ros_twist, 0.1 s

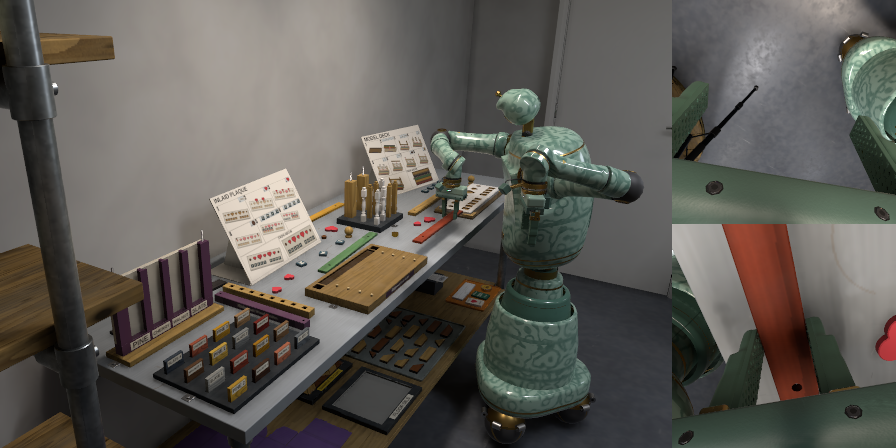R 362 -29 62, 0 0 -100, 91 -40 0, 34. L 176 563 228, 0 0 -100, 0 -100 0, 110. Base. Camera 500 2200 839, 13 -93 -35, -99 -14 0

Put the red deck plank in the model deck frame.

right_twist: {linear: {x: 0.153, y: 0.124, z: 0.082}, angular: {x: 0.00, y: 0.00, z: 0.00}}
right_gripper: {position: 0.024}
left_twist: {linear: {x: 0.000, y: 0.000, z: 0.000}, angular: {x: 0.00, y: 0.00, z: 0.00}}
left_gripper: {position: 0.110}
cmd_vel: {linear: {x: 0.000, y: 0.000}, angular: {z: 0.00}}
